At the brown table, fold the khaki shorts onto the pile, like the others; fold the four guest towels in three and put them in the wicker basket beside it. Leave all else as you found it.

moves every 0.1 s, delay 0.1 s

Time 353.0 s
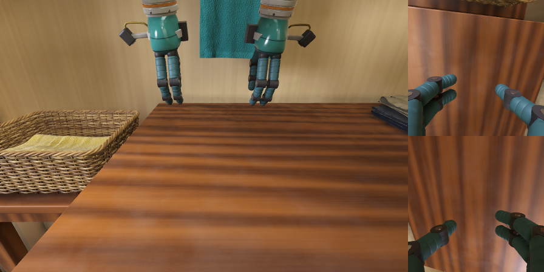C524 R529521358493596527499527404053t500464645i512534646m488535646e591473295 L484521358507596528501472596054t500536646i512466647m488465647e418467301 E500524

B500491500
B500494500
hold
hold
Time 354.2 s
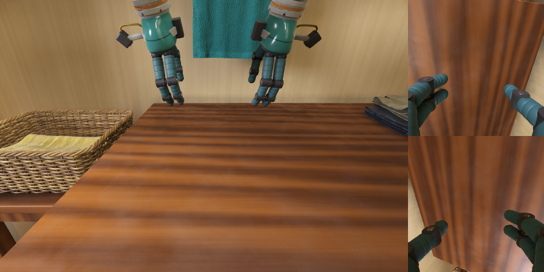C524 R531519361485591538502539408078t500452646i512547646m488547646e598474292 L485519361519590538504460592078t500548646i512453647m488453647e411469299 E500524

R505494506511494506500 L502494507511507491500
R505494507512494505500 L502494507512508492500
R506494507512493505500 L503494507513509492500
R505494507513493505500 L503494507513509492500
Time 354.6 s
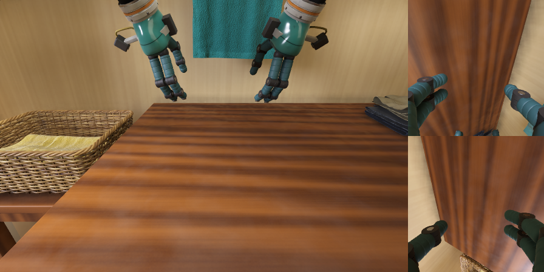C524 R532516364475582551506554416079t500452645i512547646m488547646e606476287 L487516364534580549508445583079t500548646i512453647m488453647e404472295 E500524

R506494508513493505500 L502494508513509493500
R506494508513493504500 L502494508513509493500
R506493508513492504500 L502494508514509494500
R506494508514492503500 L503494508514509495500
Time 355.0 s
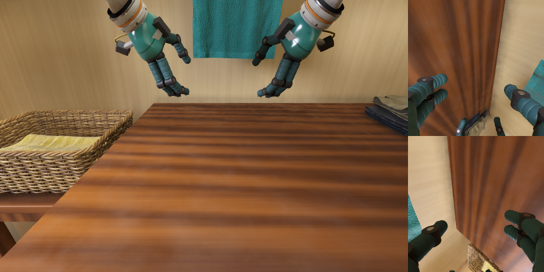C524 R535513367463569562510569428079t500452645i512547646m488547646e612478281 L488513367550565557511429570079t500548646i512453647m488453647e398477291 E500524

R505495508514493503500 L503494508514508496500
R505495508513493502500 L502495509514507497500
R505495508513493501500 L503495509513507498500
R506495508513494500500 L503495508513506499500e500504499
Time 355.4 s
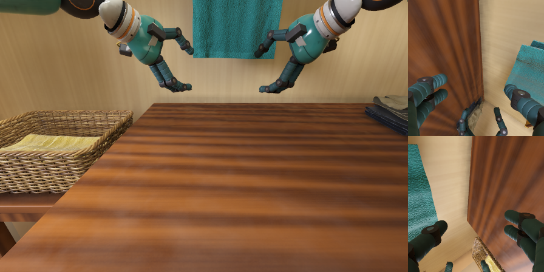C524 R537510371453554570514583445079t500451645i512547646m488547646e617481276 L490510371561549563514416552079t500548646i512453647m488453647e395481289 E500524

R506497507512495500500 L503495507513504500500e500505499
R505496507512495500500 L503497507512503501500
R504497508512495499500 L504498507512502502500
R504496508512496499500 L504496508513502502500
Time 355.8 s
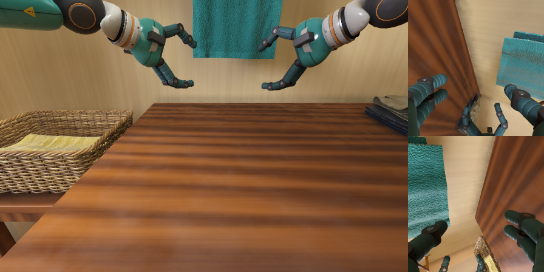C524 R539508374447541575518591463079t500451645i512547646m488547646e619483274 L491508375566537566517408534079t500548646i512453647m488452647e395483289 E500524

R505498508513496498500 L503496508513501502500
R505497508514496498500 L503497508514501502500
R505497509514495498500 L504497508514502503500
R505497509514496497500 L504496509515502503500e510522498
